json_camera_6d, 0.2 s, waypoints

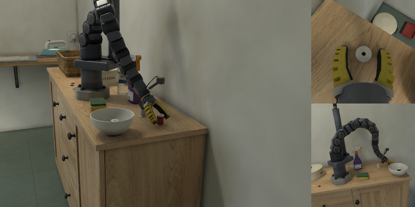R 16 51 1138, 55 80 -23, -62 21 -75, 54. Camera 412, 3 -96 -29
{"arm": {"position": [0.016, 0.051, 1.138], "rotation": [0.557, -0.555, -0.617, -0.623, 0.213, -0.753], "gripper": 0.054}}

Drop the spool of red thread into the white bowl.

{"arm": {"position": [0.016, 0.051, 1.138], "rotation": [0.558, -0.553, -0.619, -0.623, 0.214, -0.753], "gripper": 0.014}}
